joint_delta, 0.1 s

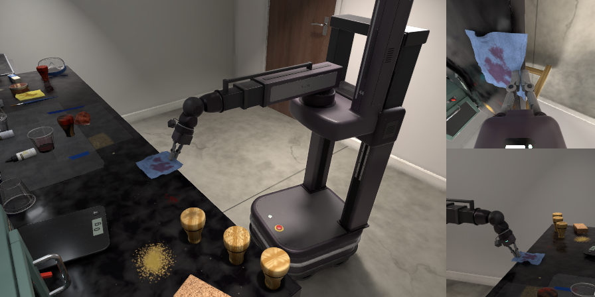R joints -8 64 64 4 -60 -98, 746 112 912, 49 13 -86, -84 -22 -50, 2. Torso joints 580. Camera 917 1022 1515, -32 -79 -53, -93 38 -1

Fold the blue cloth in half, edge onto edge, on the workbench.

R500500500500501500498 T507
